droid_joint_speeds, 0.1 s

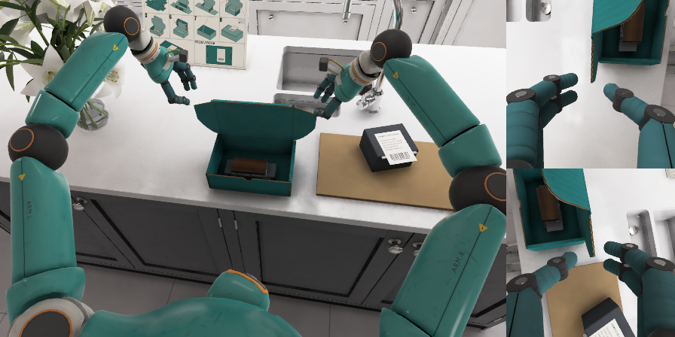R joints 104 57 -68 67 -67 76 -140, 621 -144 248, 26 47 -85, 97 -15 22, 30, tips 0 -25 145, 12 23 147, -12 23 147. L joints 106 53 -69 53 -71 87 -156, 634 201 246, 21 -34 -92, -98 0 -22, 30, tips 0 24 145, 12 -22 146, -12 -23 146. Torso joints 478. Base. Camera -23 -97 824, 59 12 -80, 14 -99 -5

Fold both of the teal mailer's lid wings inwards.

[0.06, -0.08, -0.05, -0.07, -0.13, 0.09, -0.17, 0.75, 0.000, 0.000, 0.000, 0.000, 0.000, 0.000, 0.000, 0.000, 0.000, 0.01, -0.02, 0.00, -0.01, 0.00, 0.00, 0.00, 0.76, 0.000, 0.000, 0.000, 0.000, 0.000, 0.000, 0.000, 0.000, 0.000, 0.000, 0.000, 0.000, 0.00]
